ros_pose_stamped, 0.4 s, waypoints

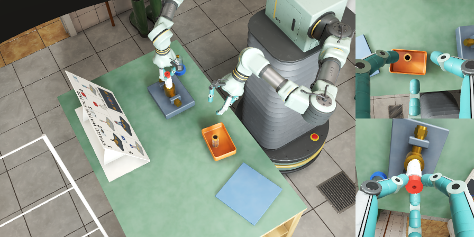R 615 -120 185, 1 0 -100, 96 -30 1, 22, tips 0 -19 147, 17 10 147, -16 10 147. L 541 174 252, 54 -5 -84, 35 -90 28, 55, tips 0 36 146, 31 -18 147, -31 -18 146. Camera 1020 938 1603, -20 -50 -84, -87 49 -9
right_pose: {position: {x: 0.6149, y: -0.1195, z: 0.1846}, orientation: {x: 0.805, y: 0.593, z: 0.003, w: 0.001}}
right_gripper: {position: 0.0222}
right_thumb: {thumb_x: 0.0000, thumb_y: -0.0193, thumb_z: 0.1474}
right_index: {index_x: 0.0166, index_y: 0.0096, index_z: 0.1470}
right_middle: {middle_x: -0.0161, middle_y: 0.0097, middle_z: 0.1470}
left_pose: {position: {x: 0.5407, y: 0.1736, z: 0.2520}, orientation: {x: 0.935, y: 0.211, z: 0.270, w: 0.087}}
left_gripper: {position: 0.0555}
left_thumb: {thumb_x: 0.0000, thumb_y: 0.0359, thumb_z: 0.1464}
left_index: {index_x: 0.0311, index_y: -0.0176, index_z: 0.1466}
left_middle: {middle_x: -0.0309, middle_y: -0.0176, middle_z: 0.1465}

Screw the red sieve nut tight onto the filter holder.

right_pose: {position: {x: 0.6150, y: -0.1197, z: 0.1847}, orientation: {x: 0.858, y: 0.513, z: 0.002, w: 0.001}}
right_gripper: {position: 0.0062}
right_thumb: {thumb_x: 0.0000, thumb_y: -0.0073, thumb_z: 0.1414}
right_index: {index_x: 0.0036, index_y: 0.0016, index_z: 0.1390}
right_middle: {middle_x: -0.0022, middle_y: 0.0007, middle_z: 0.1390}
left_pose: {position: {x: 0.5409, y: 0.1736, z: 0.2519}, orientation: {x: 0.936, y: 0.211, z: 0.269, w: 0.087}}
left_gripper: {position: 0.0556}
left_thumb: {thumb_x: 0.0000, thumb_y: 0.0360, thumb_z: 0.1464}
left_index: {index_x: 0.0317, index_y: -0.0174, index_z: 0.1464}
left_middle: {middle_x: -0.0312, middle_y: -0.0179, middle_z: 0.1465}
